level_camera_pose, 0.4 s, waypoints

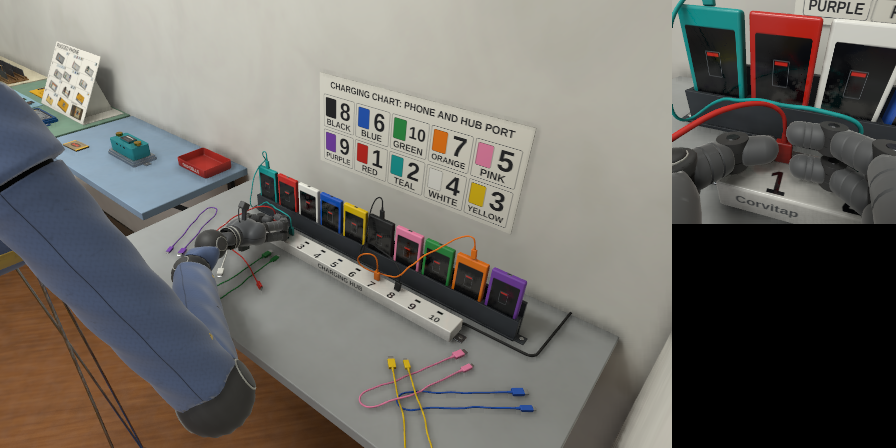R -167 756 1187, 49 26 83, 87 -3 -50, 7, tips 0 -16 158, 15 11 159, -15 16 160. Base. Camera 1661, 0 54 84, 100 -1 0
R458689547549526583587497450007t500500500i500500500m500500500 B500500500

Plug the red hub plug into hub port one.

R458689546549526583586497450019t500495501i500510500m500505500
